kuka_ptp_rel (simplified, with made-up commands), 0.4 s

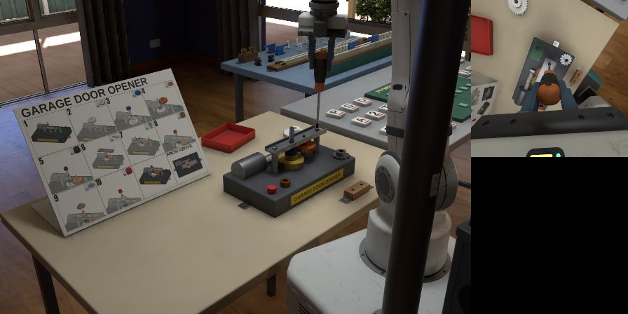R joints 15 8 101 0 70 -150, 499 -120 292, 1 0 -100, -71 -70 -1, 31. Torso joints 398. Base. Camera -491 636 645, 80 -41 -44, -47 -88 -3

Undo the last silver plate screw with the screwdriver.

PTP_REL {A1 0.01, A2 -0.39, A3 -0.50, A4 -0.02, A5 0.66, A6 -5.46}
GRIP(21.7)
